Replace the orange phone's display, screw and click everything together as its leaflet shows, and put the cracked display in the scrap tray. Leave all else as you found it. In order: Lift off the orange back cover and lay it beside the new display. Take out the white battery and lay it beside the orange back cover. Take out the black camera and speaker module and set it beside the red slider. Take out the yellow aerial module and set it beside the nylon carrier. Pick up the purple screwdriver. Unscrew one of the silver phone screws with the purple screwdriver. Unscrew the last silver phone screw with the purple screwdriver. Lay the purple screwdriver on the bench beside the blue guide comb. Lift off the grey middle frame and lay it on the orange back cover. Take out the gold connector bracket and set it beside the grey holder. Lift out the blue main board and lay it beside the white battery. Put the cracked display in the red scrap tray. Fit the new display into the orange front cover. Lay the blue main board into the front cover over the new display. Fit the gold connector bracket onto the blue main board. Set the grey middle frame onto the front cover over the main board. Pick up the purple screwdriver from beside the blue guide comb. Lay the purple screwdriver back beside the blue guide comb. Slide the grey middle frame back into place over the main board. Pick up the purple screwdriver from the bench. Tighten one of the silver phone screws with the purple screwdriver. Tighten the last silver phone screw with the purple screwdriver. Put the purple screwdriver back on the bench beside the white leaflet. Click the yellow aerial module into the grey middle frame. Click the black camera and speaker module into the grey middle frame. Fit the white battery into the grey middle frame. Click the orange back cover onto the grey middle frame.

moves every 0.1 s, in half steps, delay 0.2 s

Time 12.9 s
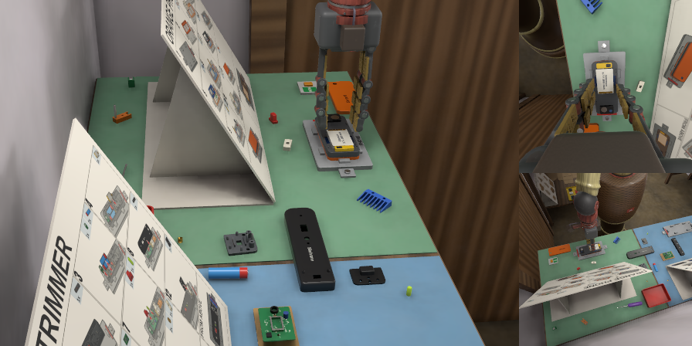C533 R536640512500600499401500489041e586483483

R503506500
R503514500
R504520499
R503516500501498501500
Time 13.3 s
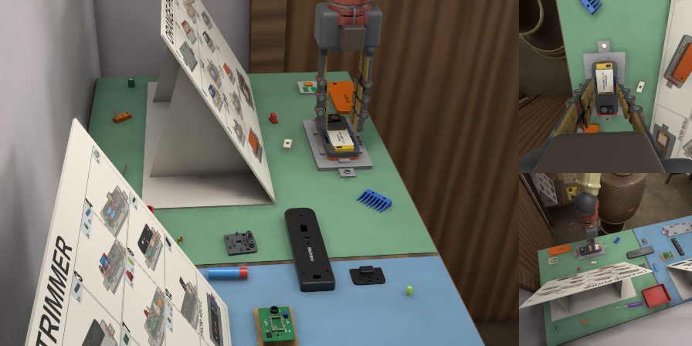C533 R536641512500600499401500490041e585484483

R503510500
R501504499
R501500499
hold
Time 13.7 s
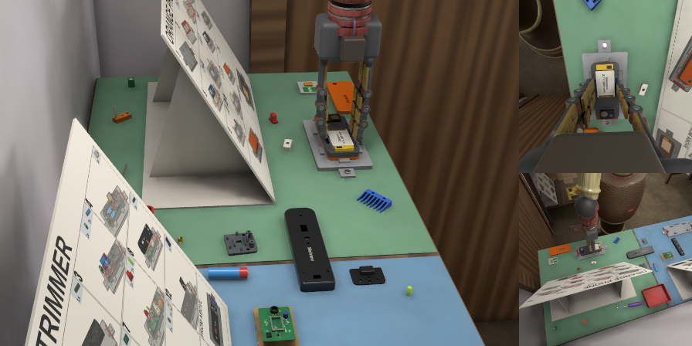C533 R536644512500600500401500489041e584486484

hold
R501498499500500500486
hold
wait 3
R504498499
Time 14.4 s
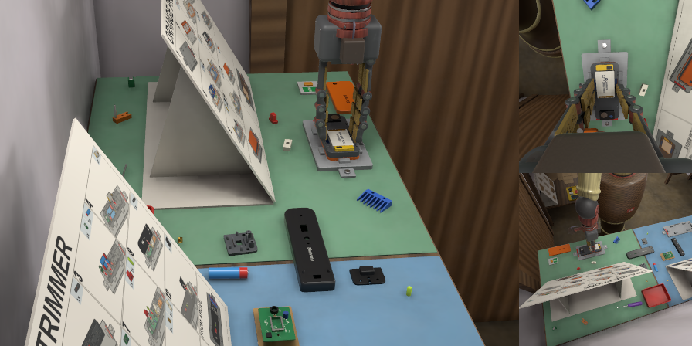C533 R536644512500600500401500489038e583486484

hold
hold
R504498499500500500493
hold
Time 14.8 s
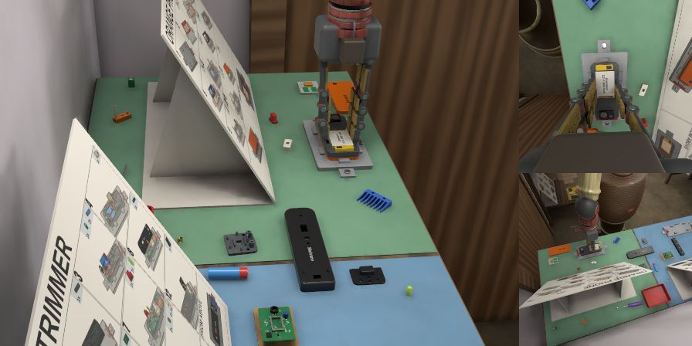C533 R536644512500600500401500489033e583486484

R503498500500500500504
hold
hold
R501498499
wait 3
R501488499
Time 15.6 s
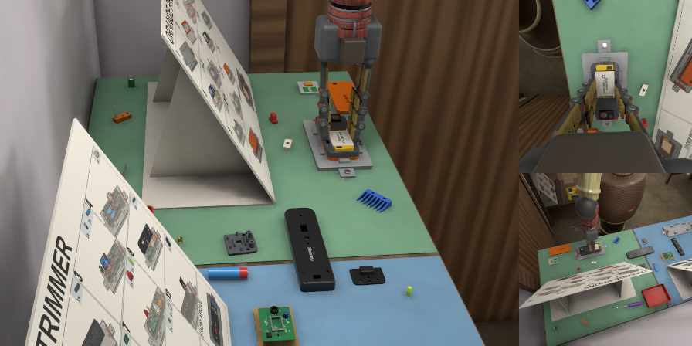C533 R536644512500600500401500489033e583486484

R501480499
R501470499
R501468504
R492474538
R484486573
